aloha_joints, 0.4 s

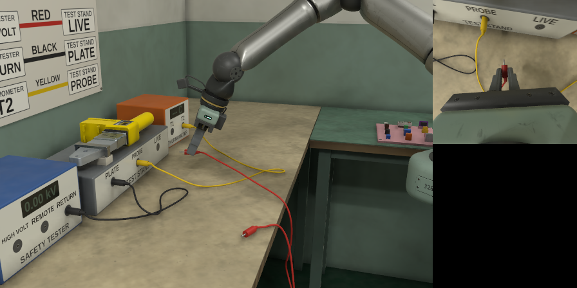R joints -90 -58 -124 98 -73 36 32, 446 -479 74, 33 -23 -92, -55 -84 2, 13. Torso joints 481. Base. Camera 976 500 439, -50 -81 -30, -85 52 0
[-1.573, -1.008, -2.161, 1.715, -1.267, 0.633, 0.566, 0.11, 0.481, 0.000, 0.000, 0.000]

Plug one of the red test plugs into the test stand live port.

[-1.641, -1.102, -2.229, 1.454, -1.244, 0.715, 0.618, 0.00, 0.481, 0.000, 0.000, 0.000]
